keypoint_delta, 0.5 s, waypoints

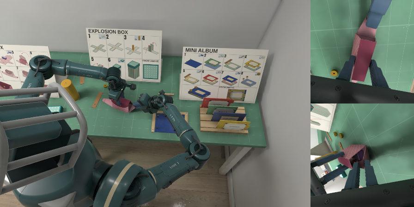R -128 993 600, -71 64 29, 59 77 -25, 13. L -215 986 632, -1 100 0, -36 0 -93, 35. Base. Camera 1056, -2 85 52, 100 3 0

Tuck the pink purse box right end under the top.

R483508507486470506479475509 L500500500502500504499500496 B500500500
